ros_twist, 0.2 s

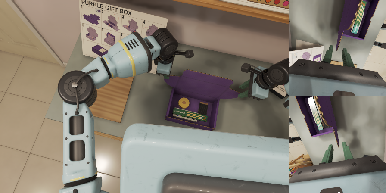R 592 -161 215, 0 17 -99, 100 0 0, 30. L 588 154 216, -1 -17 -98, -100 -2 1, 30. Base. Camera 214 151 977, 31 8 -95, 27 -96 0

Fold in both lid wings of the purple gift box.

right_twist: {linear: {x: -0.003, y: 0.013, z: -0.091}, angular: {x: -0.02, y: 0.00, z: -0.04}}
right_gripper: {position: 0.030}
left_twist: {linear: {x: -0.005, y: -0.014, z: -0.089}, angular: {x: 0.00, y: 0.00, z: 0.00}}
left_gripper: {position: 0.030}
cmd_vel: {linear: {x: 0.000, y: 0.000}, angular: {z: 0.00}}
